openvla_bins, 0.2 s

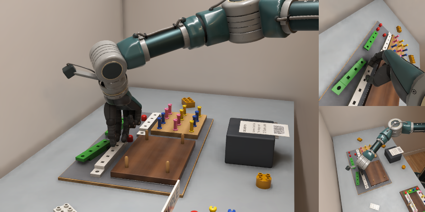R -105 81 999, -3 99 15, 26 -14 96, 33, tips 15 23 124, 24 71 125, 6 71 125, -10 40 66, -21 39 60. Base. Camera 443, 0 -95 -33

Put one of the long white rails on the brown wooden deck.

125 133 116 128 128 128 88 128 128 128 128 128 128 128 128 128 128 128 128 128 128 128 128 128 128
